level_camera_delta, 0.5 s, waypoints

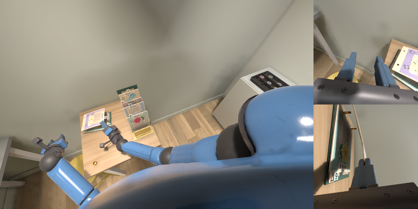R -372 744 340, -74 6 67, -15 -99 -8, 2. L -580 681 210, -57 56 60, 75 5 66, 42. Base. Camera 1620, 0 83 56, 100 0 0

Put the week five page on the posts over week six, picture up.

R500504499500500500498 L500500500 B500500500
